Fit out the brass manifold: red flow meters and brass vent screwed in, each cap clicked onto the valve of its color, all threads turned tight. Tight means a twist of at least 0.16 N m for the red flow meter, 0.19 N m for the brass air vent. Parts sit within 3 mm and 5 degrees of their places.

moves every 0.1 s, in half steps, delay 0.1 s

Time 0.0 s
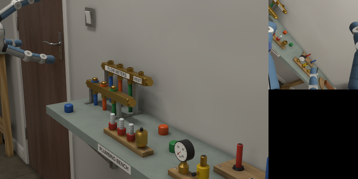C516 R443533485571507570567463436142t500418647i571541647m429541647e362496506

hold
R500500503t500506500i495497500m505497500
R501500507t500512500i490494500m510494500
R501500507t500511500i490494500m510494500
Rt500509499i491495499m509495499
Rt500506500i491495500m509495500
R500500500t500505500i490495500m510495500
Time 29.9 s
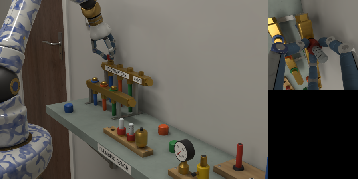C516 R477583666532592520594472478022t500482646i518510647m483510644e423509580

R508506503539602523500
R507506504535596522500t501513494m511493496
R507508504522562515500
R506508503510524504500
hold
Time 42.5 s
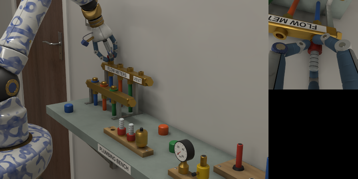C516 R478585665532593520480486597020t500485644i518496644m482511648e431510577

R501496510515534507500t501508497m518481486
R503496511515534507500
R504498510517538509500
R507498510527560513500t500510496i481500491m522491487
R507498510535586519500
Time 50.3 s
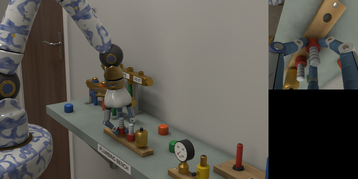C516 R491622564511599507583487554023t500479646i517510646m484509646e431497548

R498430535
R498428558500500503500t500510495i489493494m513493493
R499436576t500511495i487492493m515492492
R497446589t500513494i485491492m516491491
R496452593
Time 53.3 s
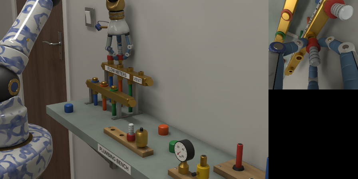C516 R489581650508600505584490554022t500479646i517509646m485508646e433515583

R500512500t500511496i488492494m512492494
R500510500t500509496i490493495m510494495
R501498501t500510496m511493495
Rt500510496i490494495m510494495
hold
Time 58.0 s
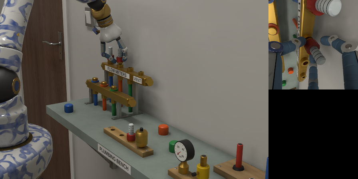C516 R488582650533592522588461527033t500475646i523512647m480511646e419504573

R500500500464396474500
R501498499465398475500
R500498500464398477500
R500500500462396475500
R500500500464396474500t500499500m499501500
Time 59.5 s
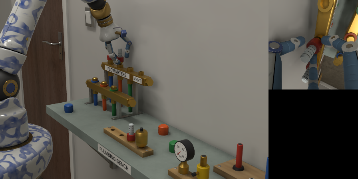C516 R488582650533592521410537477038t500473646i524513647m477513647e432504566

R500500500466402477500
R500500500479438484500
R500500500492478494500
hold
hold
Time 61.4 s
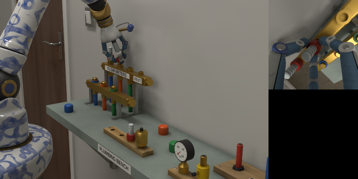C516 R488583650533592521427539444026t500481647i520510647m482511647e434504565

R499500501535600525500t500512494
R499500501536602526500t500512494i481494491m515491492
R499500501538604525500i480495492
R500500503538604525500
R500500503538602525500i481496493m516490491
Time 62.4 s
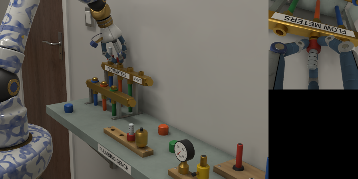C516 R488583649533592520479486597023t500483645i519507646m482511648e425503569

R501502507538602525500
R504502507539602523500t500508498i479496490
R504504507539602523500
R506504506539602523500
R506506506538602525500
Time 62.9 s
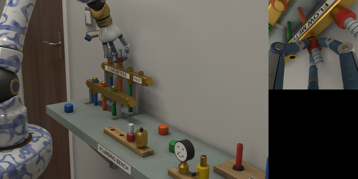C516 R487583649532592521568462563022t500483644i517510647m482511647e421504572

R507506504538604525500
R506506503536604523500
R506506503536602523500e476508518
R506506503538602522500i479495490m515490493
R506506503539604523500
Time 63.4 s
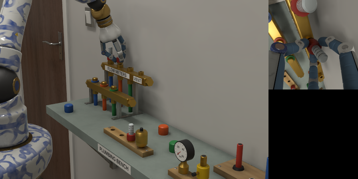C516 R487582650532592520592475469022t500482646i518509647m484510644e416505576

R506506503535596522500
R504508504522560515500t500512495i477497489m512491496
R504508504510524504500
hold
hold
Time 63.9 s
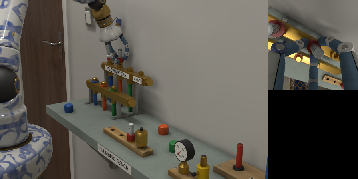C516 R487582650533592520554499416023t500481647i519509648m484510644e413507579

R506504503501496499500t500509496i482497492m509493497
R506502503500492497500t500503499i494499498m503497499
R503502503497482494500t500499500i501500500m500501500
R503504503492466491500t500499500i502500500m500501500
R504504501479436484500t500498500i502501500m499501501
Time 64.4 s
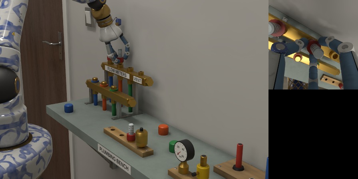C516 R487582650533592521561496421026t500480647i520510648m483510644e413506578

R504502501469410477500t500497499i502501499m499501500
R501500501465398475500t500493499i505503499m496503500
R500500500464396474500m494504501
R500500500464396474500i502503500
R500500500464396474500t500499501m497501502
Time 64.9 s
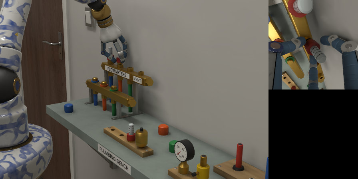C516 R488583650533592521594469487037t500473646i524512647m478513645e417505575

R500498500465398475500i499501500m500499501
R500498500464398477500t500501500m502499500
R500500500462396475500m502499500
R500500500464396474500
R500500500464396474500
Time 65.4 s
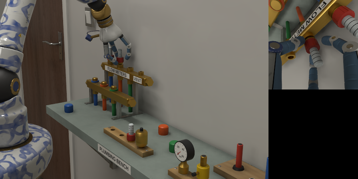C516 R488583650533592522553463576039t500473647i524514647m476514646e422504571

R501498499464398474500
R500498500464398474500
R499500499462398475500
R500500500462396475500
R500500500462396475500
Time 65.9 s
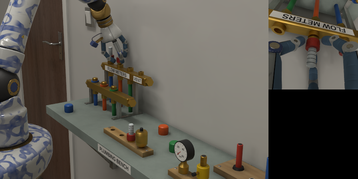C516 R488583650533592521460493591038t500473646i524514647m477513646e426503569

R500500500464398474500
R500500500465398475500
R501498499465398475500
R501498499464396474500
R500500500464396474500
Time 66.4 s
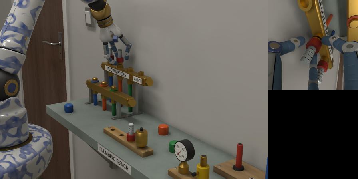C516 R488583650532592521405531508038t500473646i524514647m477513646e431504566

R500500500462396475500
R500500500462396475500
R500500500466404477500
R500500500479440484500
R500500500492478494500
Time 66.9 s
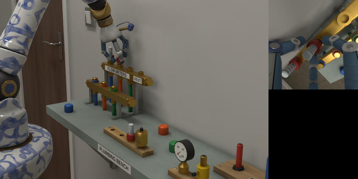C516 R488583650532592521442537427038t500473646i524514647m477513646e435504565

hold
hold
R500502500501502501500t500502500i497498499m502499500
R499504499503504500500t500504500i495497499m504498500
R500502500503506500500t500504500i495497500
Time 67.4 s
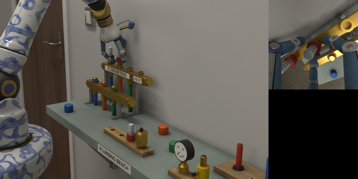C516 R488583650532592521450535421037t500474646i523513647m477513646e435504565

R500500500503510503500t500504500i496498500m504498500
R500500500507522507500t500504500i496498500m504497500
R500500500514538509500t500504500i500501500m501499500
R500500500522564515500t500505500i501501500m499500500
R500502500532588522500t500504498i493497497m506496497
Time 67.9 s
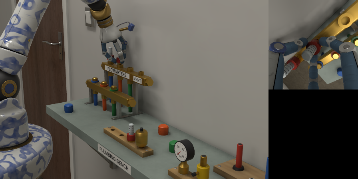C516 R488583650533592521436538433027t500479647i519511647m481512647e435504565

R500500500535600525500t500508496i485492493m512493494
R499500499535602525500t500511494i480490490m517490491
R499500501536602526500
R499498501538602525500i481493492m515492492
R499498501538602525500i481495492
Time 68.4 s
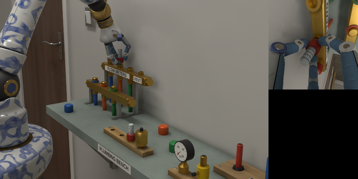C516 R488583650532592521406528519023t500481646i519508646m484509646e431504567

R500500503538602525500e477498511
R500500503538602525500
R500500503538602525500
R500500503538602525500i480497493m516490491
R499500504538602525500
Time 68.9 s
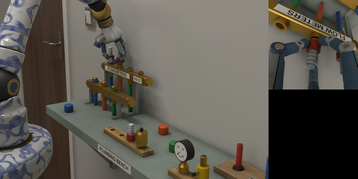C516 R488583649532592521470489595023t500483645i520508646m483511647e425504570

R500500506538602525500t500508497i479497491m516488490
R500500506539602523500
R501502507539602523500
R503502506538602525500
R504504507538602525500
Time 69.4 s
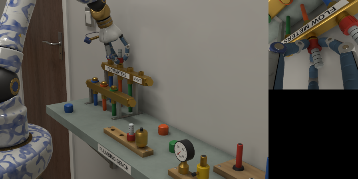C516 R487583649532592521553464577022t500483644i517510646m482511647e422504572

R506504506536604523500
R504504504538604522500
R504506504539602523500
R504506504539602523500
R504506504538602525500m515491493
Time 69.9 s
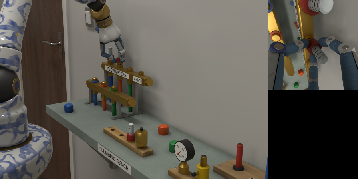C516 R487583650533592521594469488023t500482645i518510647m484510645e417505575

R504506504538602525500i479496490m513491494
R504506504535596522500
R504506504524562513500i478497490m511491496
hold
hold
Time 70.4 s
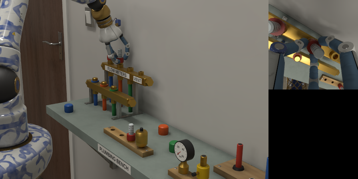C516 R487583650533592520555499416023t500481646i519508647m485511643e413506578

hold
R504504504501498499500t500505497i489497495m506495498
R504502504500494497500t500499500i500499500m501500500
R504502504496482496500i501500500m499500500
R503502503490466493500t500498500i501501500m499501500
R504502501479436484500t500498500i502501499m499501500
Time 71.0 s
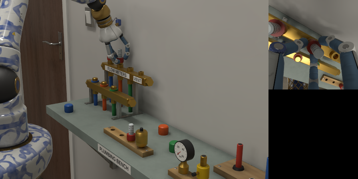C516 R487583650533592520559497419026t500480646i520509648m483511644e413506578

R501502501469410477500t500497500i503501500m499501500
R503500500466398474500t500497500i503502500m499502500
R501500499465396475500
R500500500464396474500
R500498500464396474500t500498500i501502500m498500501
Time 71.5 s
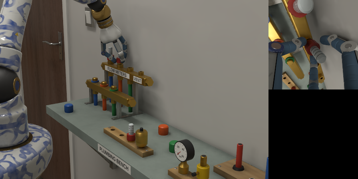C516 R488583650533592522594469487033t500476646i523511647m481513644e418505575

R500498500464396474500m499499501
R501500499462396475500
R500500500462398475500
R500500500464398474500m499500501
R500498500465398475500
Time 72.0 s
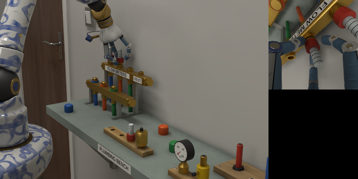C516 R488583650533592521553463576036t500474646i524513647m479513645e422504571

R499498499464398477500m498501501
R500500500462396475500t500499501i499501500
R500500500464396474500
R500500500464398474500
R500498500464396474500
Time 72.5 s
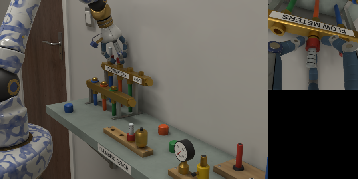C516 R488583650532592522460493591038t500473647i524513647m477514646e427503569

R500500500462396475500
R500500500462398475500
R499500501464398474500e509500494
R500498500465398475500
R500498500465396475500
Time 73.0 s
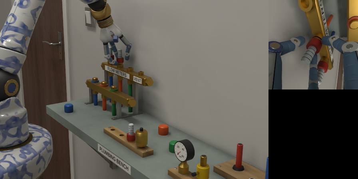C516 R488583650533592521405532507038t500473647i523514647m477514646e431504566

R500500500464396474500
R500500500464396474500
R499500499465404475500
R500500500478438485500
R500500500
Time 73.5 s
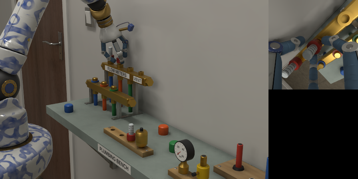C516 R488583650533592521447536423038t500473647i523514647m477514646e435504565

R500500500
hold
Rt500504500i496498500m501499501
R500502500500502500500t500506500i495497500m503498501
R500504500501504501500t500506499i495497499m504497500
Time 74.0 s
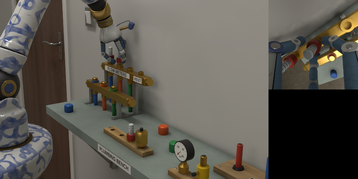C516 R488583650533592521450536421033t500476647i521512647m478513647e435504565

R500504500501506501500t500506500i494497500m505497500
R500500500504510501500t500505500i499499500m505497500
R500500500507522504500t500501500i499499500m501499500
R500500500513536510500t500504497i492496496m507495496
R500502500524564516500t500509495i485493492m512492493
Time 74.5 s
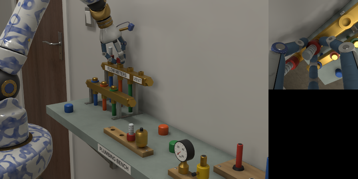C516 R488584650532592521436537432026t500480647i519510647m482511647e435504565

R500500500532588522500i486494493
R500498500535600525500t500509496i486494494m511492494
R499500501536602526500t500510496i485494494m512493494
R499500501538602525500t500512495i484494493m513492493
R500500503538602525500t500513494i482494492m514491492
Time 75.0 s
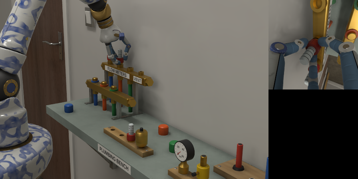C516 R488583650532592521405531509024t500480646i518508646m483510646e432504566

R500502503538602525500
R501502504538602525500
R501502504538604525500i482495493m515490491
R501502504538602525500
R501502504538602525500
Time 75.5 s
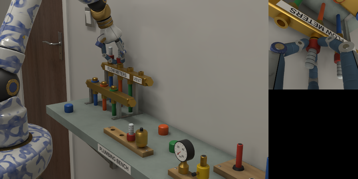C516 R488583649532592521452497588023t500482645i518508645m482511647e428503568

R501502504538602525500
R500502506538602525500t500509497i480496492m515488490e477502514
R501502507539604523500
R501504507539602523500
R504504507539602523500m516487489
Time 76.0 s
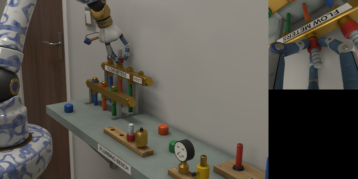C516 R487583649533592521545466583022t500484644i517509647m482511647e422504571

R506506506538602525500
R506506506538604525500
R507506504539604523500t500508497i481494490m516489491
R506506503538602522500
R506508503536602523500
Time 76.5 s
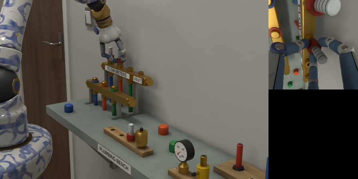C516 R487583650533592521594467498022t500482645i518510647m483510645e418505574

R506508503538602525500m513490494
R506506503538604525500
R506506503535596522500t500511495i479497489m511491496
R504508504524562513500
hold
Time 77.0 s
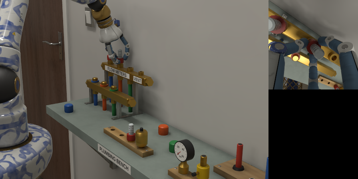C516 R487583650533592520558497419023t500481646i519508647m484510643e413507578

hold
Ri478497490m511491497
Rt500509496i483498492m508493497
R503504503501498499500t500503499i494499498m503498499
R503502503500494497500t500499500i501500500m500501500
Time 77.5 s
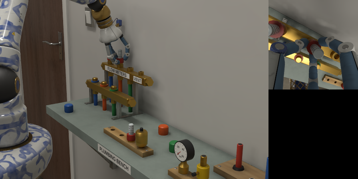C516 R487583650533592520554499416023t500481646i518509647m483509644e413507579

R504502501496482496500t500498500i502500500m500501500
R504502501489466491500t500498500i502500500m499501500
R501502501479436484500t500498500i502501500m499501500
R501500501469410477500t500496500i503502500m498502500
R501498499465398475500t500497500
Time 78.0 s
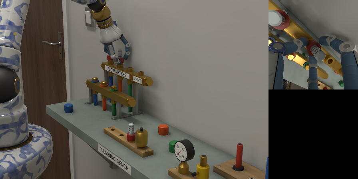C516 R488583650534592521584481449031t500477646i522510647m480511644e415506577

R500498500465396475500
R500500500464396474500t500498500i502502500m498501502
R500500500464396474500
R500500500462398475500t500498500i500502499
R500498500462398475500
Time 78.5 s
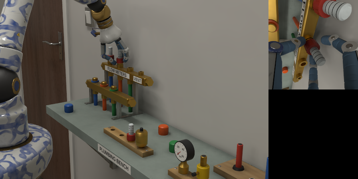C516 R488583650533592522580460545037t500474646i524513647m477513646e420504573

R500500500464396474500m500500501
R500500500465396475500
R500500497462398475500
R501498499462398475500
R500498500464396474500m499500500
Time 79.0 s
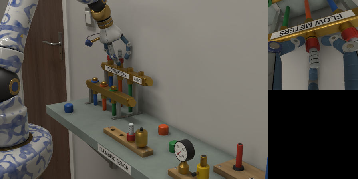C516 R488583650533592521508475597037t500473646i523513646m477513647e424503570

R500498500464396474500
R500500500464396474500
R500500500462396475500
R500500500462396475500
R500500500464398474500
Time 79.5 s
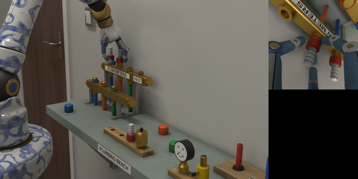C516 R488583650532592521417517554038t500473646i523513646m476513647e429504568

R500500500465398475500
R500500500465398475500
R500500500464396474500
R500500500464396474500
R500500500462398475500e510502496
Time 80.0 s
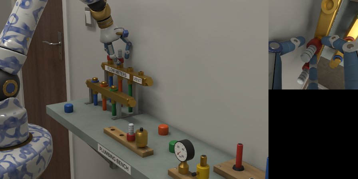C516 R488583650533592521414538467038t500473646i523513646m476513647e433504566

R501500499465404475500
R500500500478438485500
hold
hold
hold
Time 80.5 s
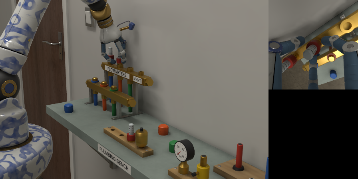C516 R488583650532592521451535420038t500473646i523513646m476513647e435504565

R500502500t500504500i497498500m504498500
R500502500503504500500
R500502500503506500500t500504500i497498500m504498500
R499500499503510503500t500504500i496498500m505498500
R500502500507522507500t500504500m505498500
R500500500513538510500t500504500i496498500m502499500
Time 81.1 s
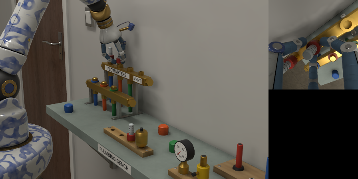C516 R488584650532592521445536425028t500479646i519511646m481511647e435504565

R500500500522564515500t500500501i499500500
R500500500531588520500t500505498i492497497m508494496
R500500500535598525500t500510495i486493493m514490492
R500500500538602525500t500516492i479491489m519488489
R500500500538604525500
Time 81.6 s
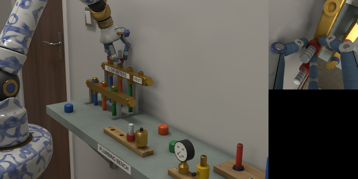C516 R488584650532592521407535488024t500481646i519508646m483511646e431504567

R499500501538604525500t500512494i481495492m516489491
R500498503536602526500t500513493i480496491m517487489
R500500503538602525500t500513494i479497492
R500500503538602525500i479498492m518486488
R499500504538602525500i478499492
